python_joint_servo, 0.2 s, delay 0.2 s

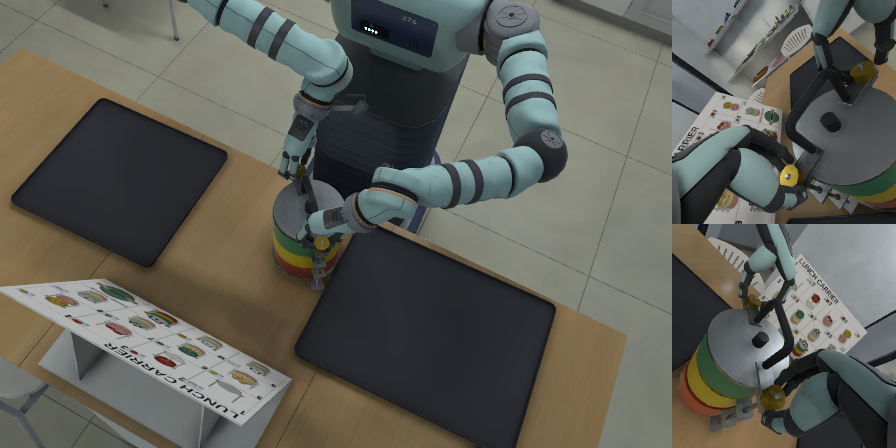R joints 122 48 -88 115 -141 102 -107, 517 -37 183, 0 0 -100, 99 -16 0, 27, tips 12 20 105, 20 60 105, 6 59 105. L joints 99 50 -64 77 121 -74 4, 640 70 185, 0 0 -100, -46 89 0, 27, tips 13 -20 105, 20 -60 106, 5 -59 105. Torso joints 137. Base. Camera 1118 222 1125, -48 -13 -87, -40 91 8
right.servo_j([2.129, 0.846, -1.540, 2.015, -2.454, 1.778, -1.864])
right.gripper.move(0.027)
right.move_thumb(0.012, 0.020, 0.105)
right.move_index(0.020, 0.060, 0.105)
right.move_middle(0.006, 0.059, 0.105)
left.servo_j([1.726, 0.874, -1.117, 1.339, 2.115, -1.285, 0.074])
left.gripper.move(0.027)
left.move_thumb(0.013, -0.020, 0.105)
left.move_index(0.020, -0.060, 0.106)
left.move_middle(0.005, -0.059, 0.105)
torso.move(0.137)
base.move(0.000, 0.000, 0.000)

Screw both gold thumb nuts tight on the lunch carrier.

right.servo_j([2.129, 0.841, -1.540, 2.011, -2.454, 1.778, -1.863])
right.move_thumb(0.012, 0.019, 0.105)
right.move_index(0.020, 0.059, 0.105)
right.move_middle(0.006, 0.058, 0.105)
left.servo_j([1.761, 0.914, -1.187, 1.434, 1.960, -1.203, 0.360])
left.move_thumb(0.014, -0.020, 0.105)
